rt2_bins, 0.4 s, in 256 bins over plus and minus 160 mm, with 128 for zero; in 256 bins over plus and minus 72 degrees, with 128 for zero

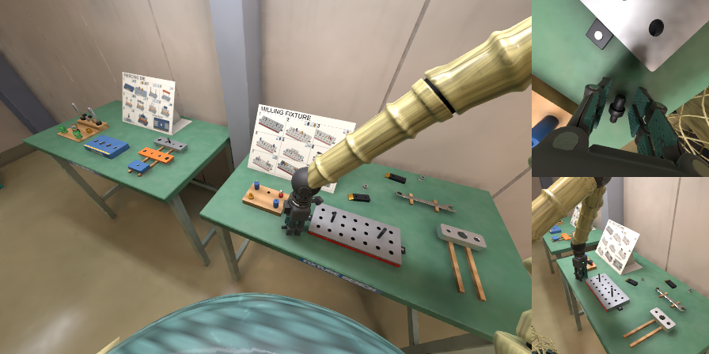R 531 17 871, -2 7 -100, -96 -26 0, 38. Base. Camera 130 19 1503, 69 17 -70, 24 -97 0

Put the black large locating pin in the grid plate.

0 128 128 128 128 128 128 220 128 128 128
